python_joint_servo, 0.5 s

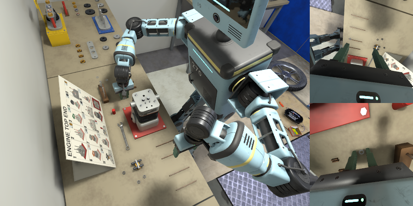R joints 97 38 -97 99 -101 77 -28, 478 -184 14, 0 1 -100, 100 0 0, 28. L joints 117 67 -76 117 -77 107 -37, 397 330 277, 0 0 -100, 100 1 0, 70. Torso joints 467. Base. Camera 653 502 920, -30 -51 -81, -91 40 8
right.servo_j([1.687, 0.669, -1.693, 1.721, -1.767, 1.347, -0.482])
right.gripper.move(0.028)
left.servo_j([2.036, 1.161, -1.325, 2.044, -1.342, 1.872, -0.638])
left.gripper.move(0.070)
torso.move(0.467)
base.move(0.000, 0.000, 0.000)

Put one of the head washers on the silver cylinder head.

right.servo_j([1.683, 0.668, -1.692, 1.720, -1.772, 1.345, -0.482])
left.servo_j([2.037, 1.161, -1.324, 2.045, -1.342, 1.873, -0.638])
